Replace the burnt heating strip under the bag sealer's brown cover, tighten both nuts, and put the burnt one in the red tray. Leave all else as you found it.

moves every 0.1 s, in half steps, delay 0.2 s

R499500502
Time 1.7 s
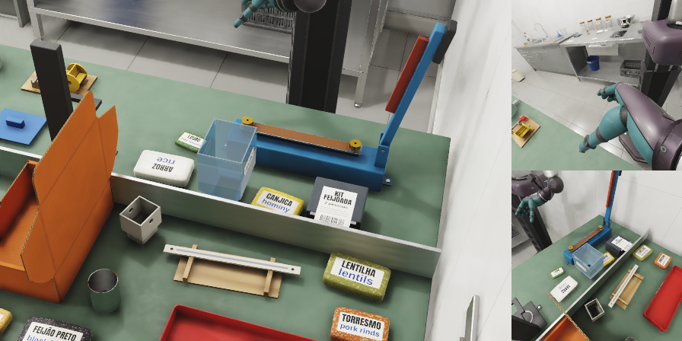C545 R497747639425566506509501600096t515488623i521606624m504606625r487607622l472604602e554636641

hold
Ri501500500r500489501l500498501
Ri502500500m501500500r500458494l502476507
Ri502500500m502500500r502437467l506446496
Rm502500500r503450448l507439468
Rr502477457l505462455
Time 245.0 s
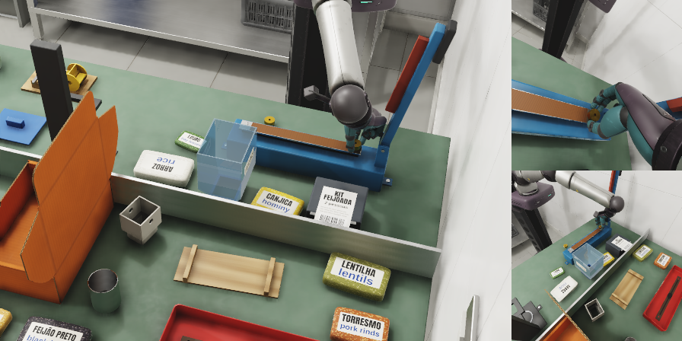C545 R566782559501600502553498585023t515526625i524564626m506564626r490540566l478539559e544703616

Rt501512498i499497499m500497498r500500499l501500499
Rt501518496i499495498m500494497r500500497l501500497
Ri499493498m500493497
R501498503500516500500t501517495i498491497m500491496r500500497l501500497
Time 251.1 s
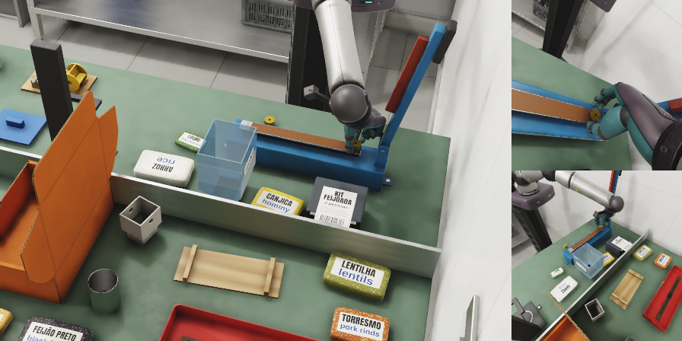C545 R565782560501600501553499585030t515524624i524569626m507569625r490540566l478539559e543702616

Rt500505500i500494500m500495500
Ri500494500
Rt500502500i500494500m500495500
Rt500499500i500494500m500495500
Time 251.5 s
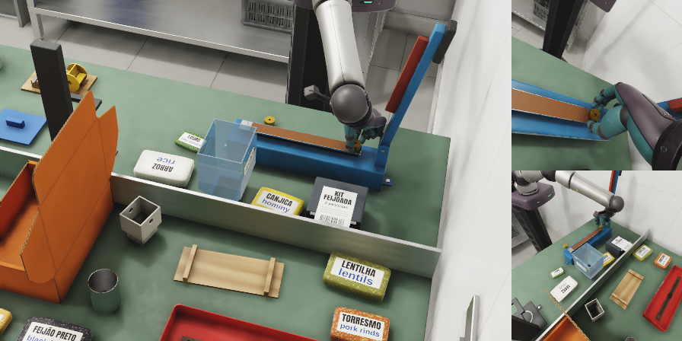C545 R565782559500600501553499585023t515527625i524564626m507565625r490540566l478539559e544703616

Rt500505499i500497499m500498499
Rt501512497i499496498m499497498r500500498l501500498
Rt502519495i499494497m499494497r500500497
Ri499492497l501500497
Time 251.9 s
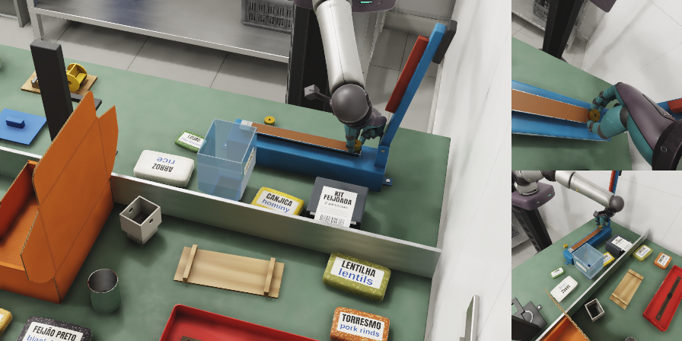C545 R566782560500600501553499585021t515527624i524562626m507564625r490540565l479539559e544703616

R501498503501516498500t501517495i499491497m500492497r500500497
R501498503500540500500r500500497l500500498
R501498503500574500500r500500497l500500498
R501498503500604500500t502517495r500500497l500500498
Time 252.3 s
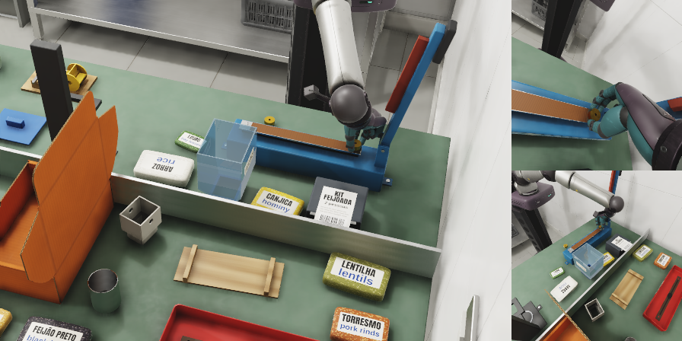C545 R565782559501600501558498581019t515529624i524562625m506563625r490540562l479540556e542702616

R501498503498626499500
R501498503499636497500r500501497l500501498
R501498503499640497500e446398570
R501498503499642497500
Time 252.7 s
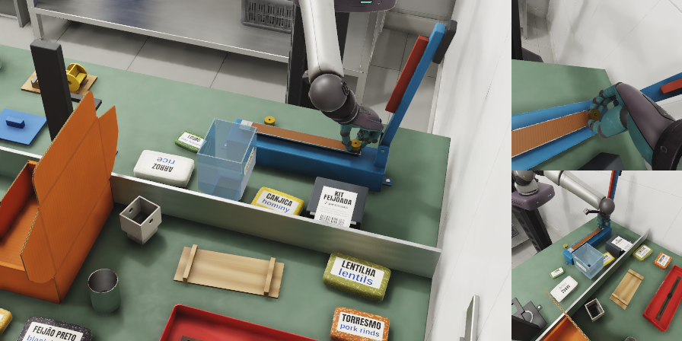C545 R566782559501600500593499537019t515529624i525562625m506563625r490540559l479540554e531691623

R501498503500642500500r499501499l500501498
R501498503500642500500
R499498502500642500500
R499498502498642499500t503518495m500494498r500502499
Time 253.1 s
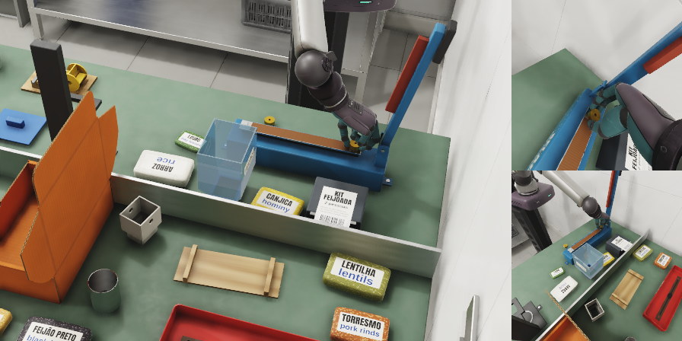C545 R566782559501600500594499465019t514528624i524561625m506563625r490541557l478541551e527676634

R499498502499642502500
R501498503499640502500
R501498503499624502500
R499498502499602502500t507518495m499492497e645462503
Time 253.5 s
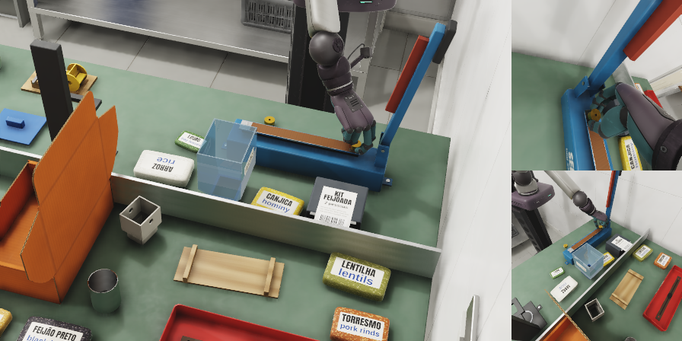C545 R566782560501600500546499411018t512529624i524561625m507564625r490543556l478541551e536665639

R499498502499582502500
R498500503499570502500
R499498502498564503500e657500507
R500496500498562503500t503516495i497490497
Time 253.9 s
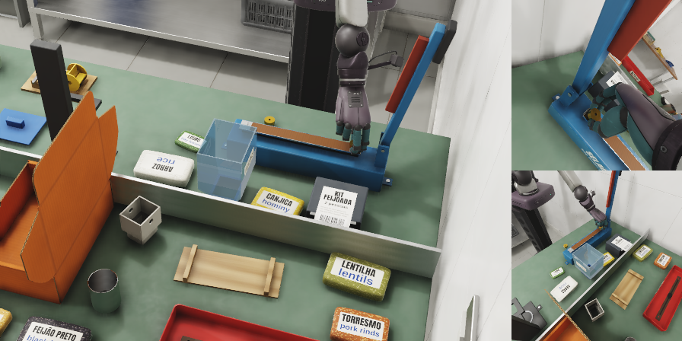C545 R566782560501600499497499400018t515530624i525563625m506564625r490543556l478541551e557660640

R503496499499560502500
R502498501499552502500
R501498503500536500500
hold
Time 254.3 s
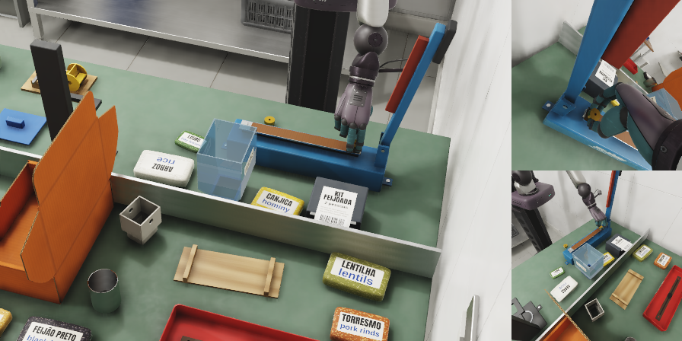C545 R566782559499600498466498406019t516529624i524562625m506563625r490543556l478541551e571660641

hold
hold
hold
hold
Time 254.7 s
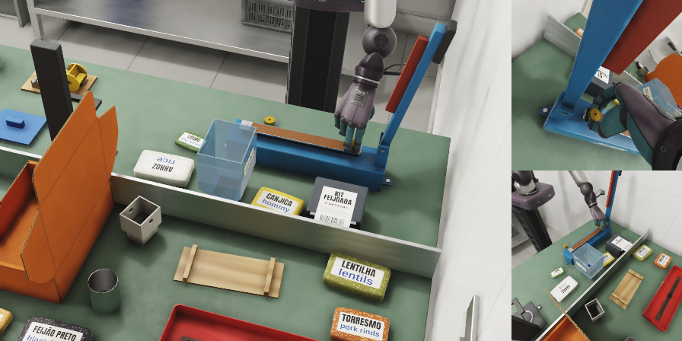C545 R566782559499600498458498409019t516529624i524563625m506563625r490543556l478541551e572660640

R499498502500498500500t501510497i499494498m500495498
R499498502500494500500t500502500i500499500m500499500
R499498502500482500500t500498500i500502500m500502500
R499498502500468500500t500496500i500504500m500504500
R499498502500458500500t500496500i500504500m500504500e489496502
R498500503500448500500m500503500
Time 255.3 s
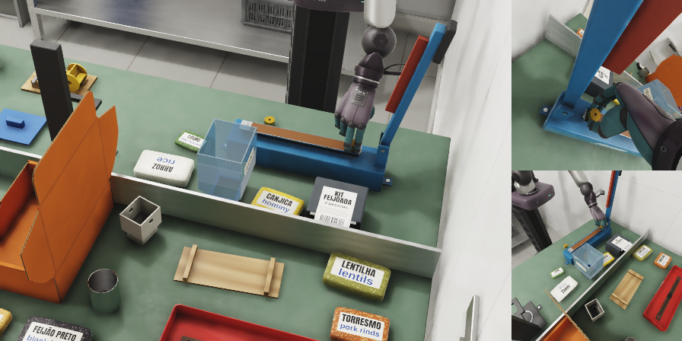C545 R566782559499600498463498407022t515527625i524565626m506565626r490543556l478541551e571660641

R497500505501438498500t500499500i500502500r500499502l500499502
R497500505501430498500r500500504l501498505
R496496502499424497500i500501500r500499504l500499504
R499496502498410499500r500498506
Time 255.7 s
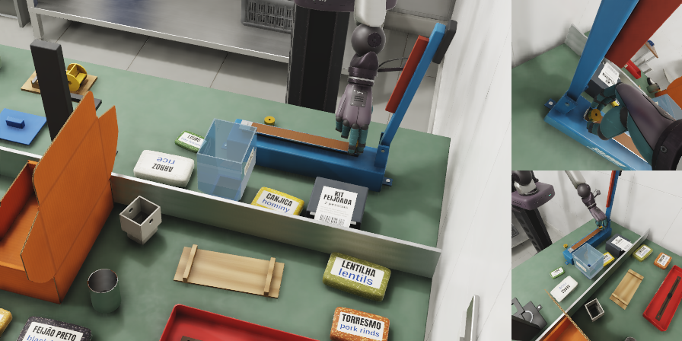C545 R566782560499600499489499401029t515525624i524568626m506569626r490542557l478541552e559660640

R497494501498388499500l500500502
R497494501498368499500r500500503
R496494499498356499500r500500502
R494496501498350499500r500500502l500500502e424578463
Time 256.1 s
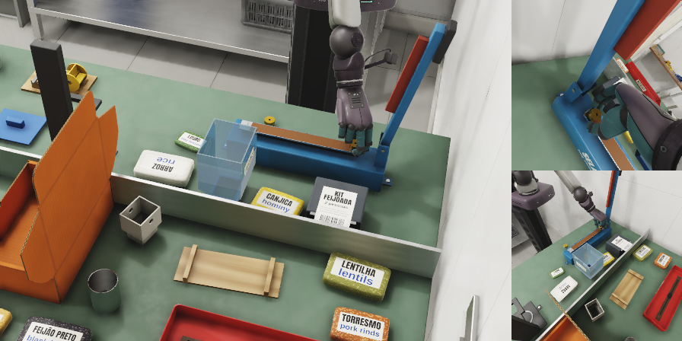C545 R566782560500600499536499407029t515525624i524569626m506569626r490540563l478540556e537664639

R493498503498348499500
R495500504499348497500
R498500506501346498500l501500501
R499502504500346500500m501502500
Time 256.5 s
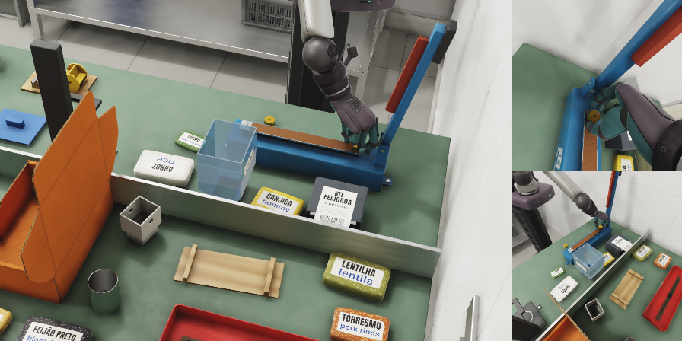C545 R565782559501600499591499458029t515524624i524569626m506567625r490541566l478540558e527676634

R498500503500346500500
R498500503502358501500l500499501
R501500506503376499500
R502498504503408499500
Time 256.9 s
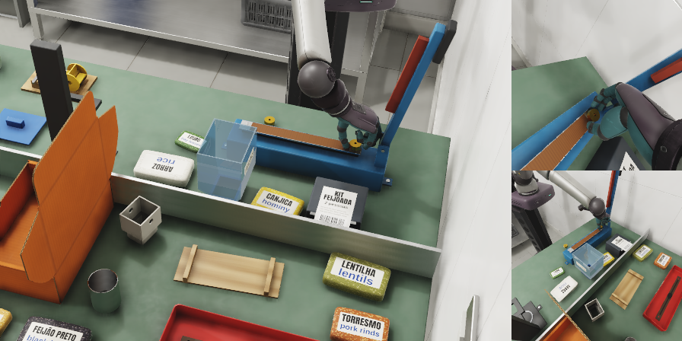C545 R565782559502600499594499535030t515524624i524569626m507569625r490541566l479540559e531692622

R503498502503444499500
hold
hold
R501500503
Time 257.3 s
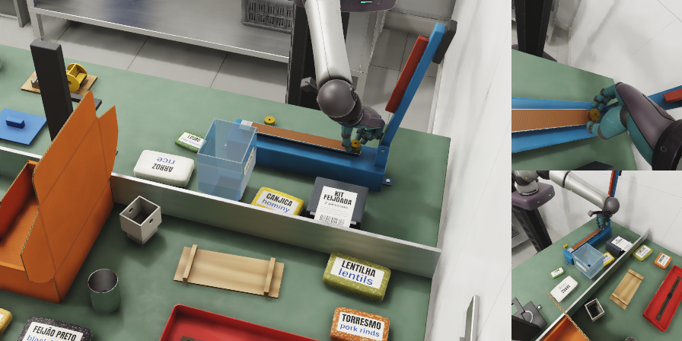C545 R565782559502600501567498574030t515524624i524569626m507570625r490541566l478539560e539700617

R501500503500498500500
hold
hold
Rt500502500i500498500m500499500
Rt500505500i500494500m500495500
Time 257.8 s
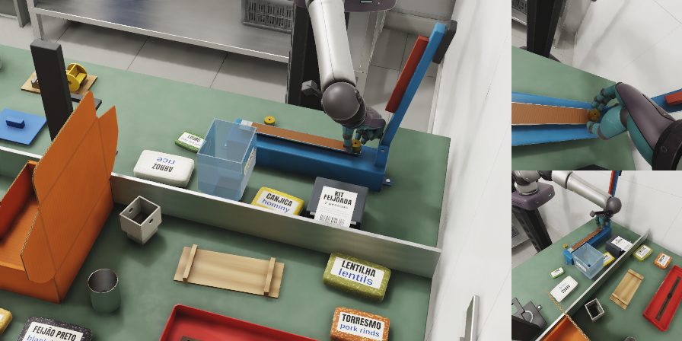C545 R566782559501600502565498576030t515524624i524569626m507570625r490541566l478539560e540701617

Rt500505500
Rt499500500i500494500m500495500
Rt500499500i500498500m500495500
Rm500494500
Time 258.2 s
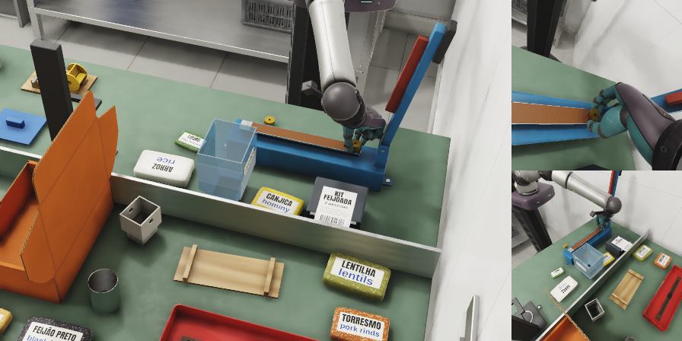C545 R566782559501600502565498576023t515526625i524563626m507564626r490541566l478539560e540701617

Rt500508499i499496499m499498499
Rt501514497i499493498m499497498r500500497l501501498
Rt501516496i499493498m499496497
R499498502500514500500t501513496r500500497l501501497
R501498503500536500500t500514496i499491497m500493497r500500497
R501498503500566500500l500500498e462454525
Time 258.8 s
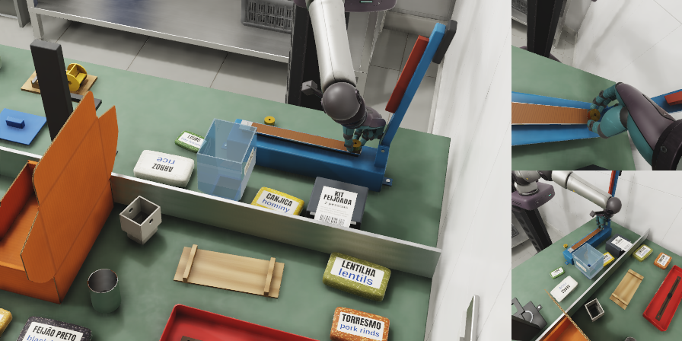C545 R566782559501600502565498576020t515528624i524563626m506564625r490541563l479540558e540701617

R501498503498592499500r500500497l500500498
R501498503498610499500t502515496i498492498l500500498
R499498502500622500500t504515496m500494498r500501497l500501498
R499498502500626500500t505513497i498493498l500501498
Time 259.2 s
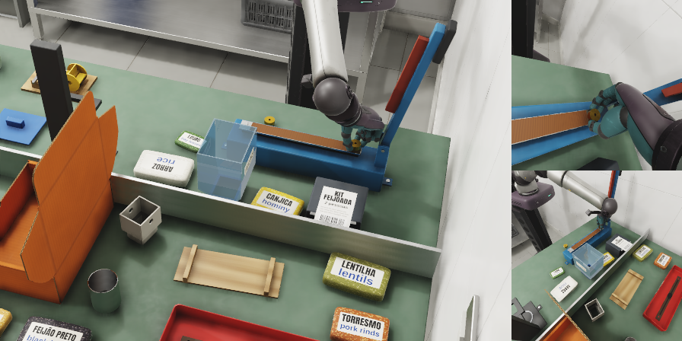C545 R566782559501600501586498551019t513528624i525561625m506563625r490541560l479540555e533692622

R499498502500628500500
R499498502498628499500t505514497r500501498l500501498
R499498502498628499500
R498498503500620500500t506515496
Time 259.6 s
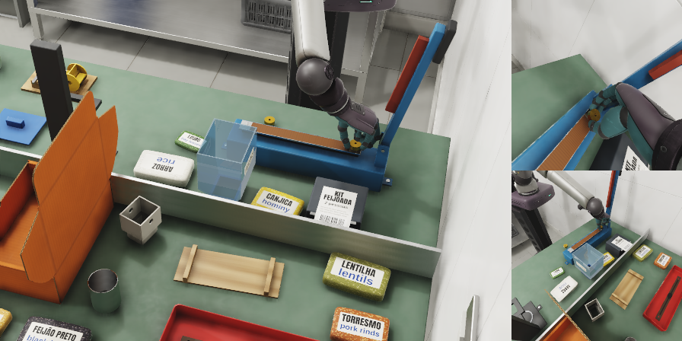C545 R566782559502600500599498489019t513528624i525561625m506563625r490541558l478541553e527679631

R498498503499606502500t507517496i498493498r499501499
R498498503499578502500t508519494i498492497m499492497
Rt508519494
hold
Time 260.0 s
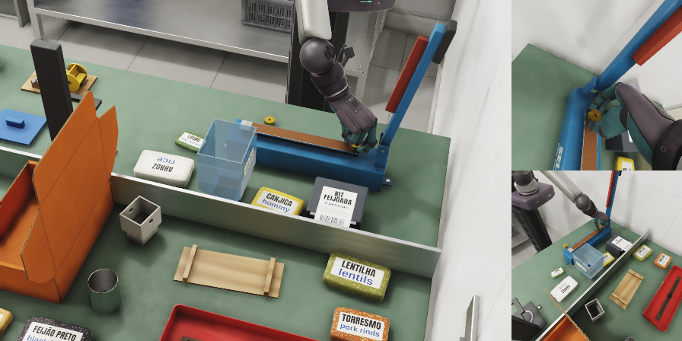C545 R566782560502600499575498434018t512528624i525560625m507563625r490543556l478542551e529669638

R497498501t509518495m500490496
R497498501500504500500
hold
hold
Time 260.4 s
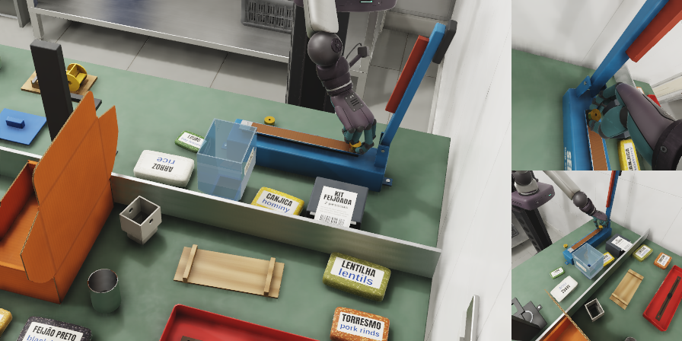C545 R566782560501600499565498424018t512529624i525560625m506564625r490543556l478542551e530668639

R499498502499504502500t510518495i497491497
R499498502499514502500
R499498502500528500500
R499498502500538500500
